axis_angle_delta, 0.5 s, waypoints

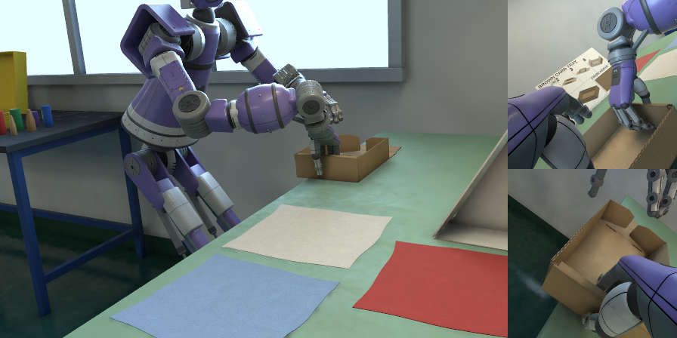R 537 -166 821, 0 -13 -99, -1 99 -13, 4, tips 17 43 123, 22 61 124, 4 62 123, -12 62 120. L 479 -26 911, 39 -21 -89, -78 43 -45, 96, tips 15 12 123, 21 -106 124, 4 -106 125, -13 -107 122. Base. Camera 1123 -1445 1228, -51 82 -27, 86 51 -8

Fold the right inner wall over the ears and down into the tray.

right position: 0.0 0.0 -1.4; rotation: -0.81 0.59 -0.02 0.8; gripper: 0.0; thumb: 0.3 2.9 -1.6; index: -0.2 -1.4 -0.4; middle: 0.0 -0.4 -0.1; ring: 0.0 -0.1 0.0
left position: -6.5 -3.8 -2.1; rotation: -0.27 -0.50 0.83 7.5; thumb: 0.0 0.1 0.0; index: 0.0 0.0 0.0; middle: 0.0 0.1 0.0; ring: 0.0 0.1 0.0
base: 0.0 0.0 0.0
